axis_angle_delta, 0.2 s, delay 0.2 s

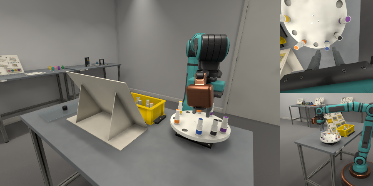R 498 102 158, 0 -1 -100, 14 99 -1, 36. Camera 1023 133 386, -83 -46 -31, -49 87 0

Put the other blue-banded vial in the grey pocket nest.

position: 0.1 0.2 -1.2; rotation: 0.92 -0.36 -0.18 0.4
